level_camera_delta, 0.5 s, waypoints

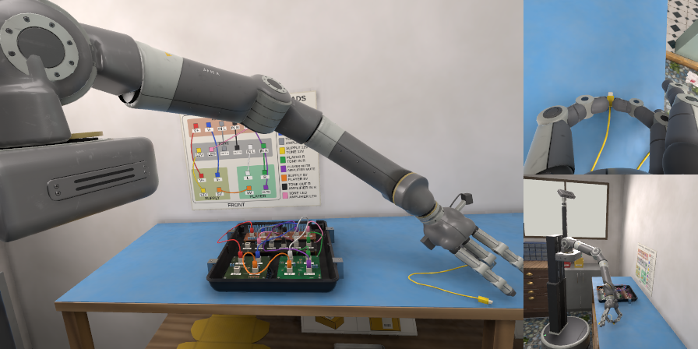R 518 396 669, 68 73 -1, 8 -9 -99, 4, tips 0 -15 158, 30 95 176, 0 12 160, -30 95 176. Base. Camera 437, -2 19 98, 100 8 0

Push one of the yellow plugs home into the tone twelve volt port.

R490470480500500500496t500511493i500500500m500483490r500500500 B500500501
